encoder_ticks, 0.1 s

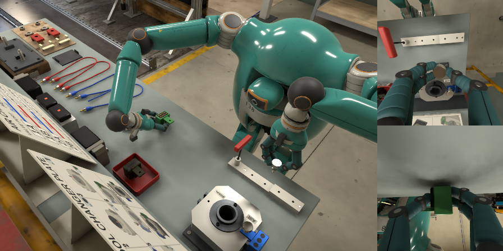R joints 84 61 -92 79 125 -108 124, 343 -306 26, -80 3 -60, -3 -100 0, 32, tips 0 -24 145, 12 25 146, -12 25 146. L joints 102 67 -64 121 -72 96 157, 374 158 203, 0 1 -100, 18 98 1, 16, tips 0 18 145, 12 -15 147, -12 -15 146. Torso joints 467. Base. Camera 890 249 803, -55 -43 -72, -64 77 4
3007,2748,1002,2947,3467,818,3460,32,0,-24,145,12,25,146,-12,25,146,3213,2815,1317,3422,1227,3144,3840,16,0,18,145,12,-15,147,-12,-15,146,467,0,0,2048

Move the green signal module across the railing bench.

3007,2747,1002,2947,3467,818,3460,18,0,-8,139,12,12,143,-12,12,143,3213,2815,1317,3422,1228,3144,3840,1,0,-5,134,12,5,138,-12,1,139,467,0,0,2048
